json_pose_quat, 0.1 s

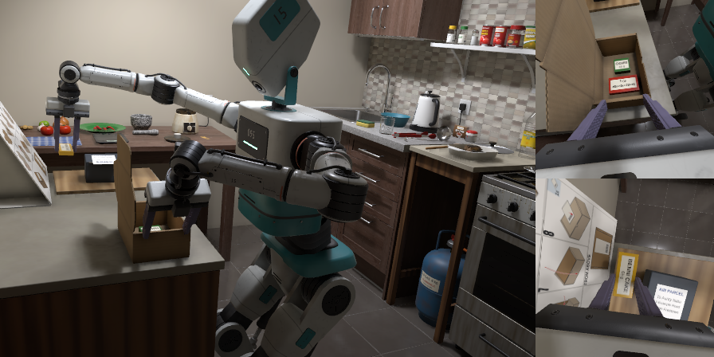R 602 -497 967, 6 -17 -98, -100 -2 -6, 43. L 428 189 933, 1 -59 -81, -100 -2 1, 84. Base. Camera 697 1237 1385, -43 -86 -28, -90 42 9
{"right": {"position": [0.602, -0.497, 0.967], "rotation": [0.037, 0.708, -0.700, 0.081], "gripper": 0.043}, "left": {"position": [0.428, 0.189, 0.933], "rotation": [0.220, 0.680, -0.664, 0.220], "gripper": 0.084}, "base": [0.000, 0.000, 0.000]}

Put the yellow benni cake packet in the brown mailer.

{"right": {"position": [0.592, -0.479, 0.986], "rotation": [0.032, 0.725, -0.681, 0.099], "gripper": 0.041}, "left": {"position": [0.427, 0.190, 0.924], "rotation": [0.211, 0.681, -0.668, 0.215]}}
